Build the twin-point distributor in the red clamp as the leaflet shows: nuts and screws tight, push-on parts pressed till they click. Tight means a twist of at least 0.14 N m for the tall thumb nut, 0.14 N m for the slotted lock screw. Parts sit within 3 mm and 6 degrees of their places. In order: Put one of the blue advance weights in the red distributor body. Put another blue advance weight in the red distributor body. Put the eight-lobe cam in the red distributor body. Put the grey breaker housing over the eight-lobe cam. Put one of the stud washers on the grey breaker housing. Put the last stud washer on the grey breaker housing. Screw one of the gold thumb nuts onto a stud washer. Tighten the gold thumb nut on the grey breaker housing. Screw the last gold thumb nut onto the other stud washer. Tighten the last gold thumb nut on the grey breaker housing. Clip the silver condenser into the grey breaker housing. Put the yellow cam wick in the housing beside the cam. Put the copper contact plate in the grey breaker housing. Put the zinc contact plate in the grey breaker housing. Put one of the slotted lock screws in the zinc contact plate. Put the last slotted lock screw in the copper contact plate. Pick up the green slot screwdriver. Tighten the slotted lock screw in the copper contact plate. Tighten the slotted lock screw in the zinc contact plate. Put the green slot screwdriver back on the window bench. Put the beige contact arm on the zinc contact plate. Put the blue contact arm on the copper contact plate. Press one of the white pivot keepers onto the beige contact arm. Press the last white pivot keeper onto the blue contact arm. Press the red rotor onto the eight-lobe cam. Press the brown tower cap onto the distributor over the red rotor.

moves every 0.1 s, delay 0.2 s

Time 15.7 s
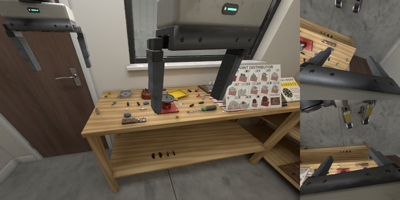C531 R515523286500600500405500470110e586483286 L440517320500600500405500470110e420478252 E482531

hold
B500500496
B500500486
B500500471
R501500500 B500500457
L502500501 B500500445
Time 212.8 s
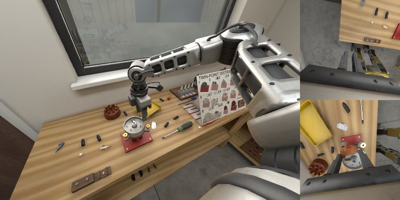C538 R488589331500600500546500411052e557512326 L399556259500600500593499537014e376518192 E473538

R493509494
hold
hold
hold
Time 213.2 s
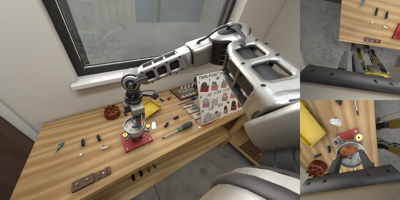C538 R483593327500600500539500408052e551512326 L399556259500600500593499537014e376518192 E473538

hold
R500501500499500501500
R500502500
R500505500
R500507500
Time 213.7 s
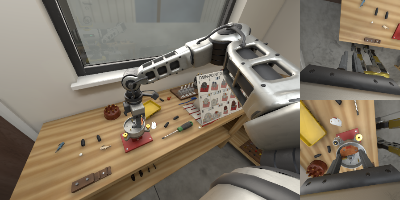C538 R484594327500600500539500408052e551512326 L399556259500600500593499537014e376518192 E473538

R500505500
hold
hold
R500504500
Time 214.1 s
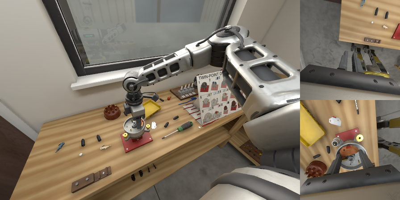C538 R483596327499600500539500408052e551514327 L399556259500600500593499537014e376518192 E473538

R500507500
R500509500
R501508500
R501505500
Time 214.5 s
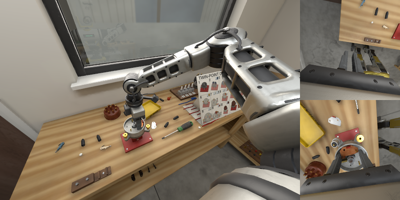C538 R483598328499600500539500408052e550514327 L399556259500600500593499537014e376518192 E473538

R501502500500500500510
R500501500500500500504
R500501500
hold
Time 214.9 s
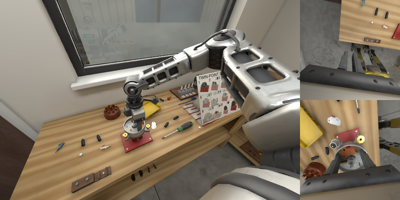C538 R484599327499600500539500408058e550516327 L399556259500600501593499537014e376518193 E473538

R500498500
R500484500
R500471501500498500500
R501473501500492500500
R501482501500485500509
